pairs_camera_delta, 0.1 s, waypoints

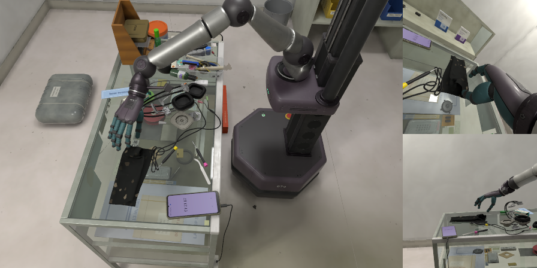R -230 8 1006, -7 81 58, -36 52 -77, 58, tips 21 35 125, 21 93 125, 4 123 122, -14 121 116, -35 111 98. Camera 1631, 0 -58 -81

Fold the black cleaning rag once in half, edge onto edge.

position x=+3 y=+19 z=+13 rotation rx=-2.4 ry=-8.0 rz=-5.3 grip=-1 thumb thumb_x=+0 thumb_y=+0 thumb_z=+0 index index_x=+0 index_y=-1 index_z=+1 middle middle_x=+0 middle_y=+0 middle_z=+0 ring ring_x=+0 ring_y=+0 ring_z=+0 little little_x=+0 little_y=+0 little_z=+0
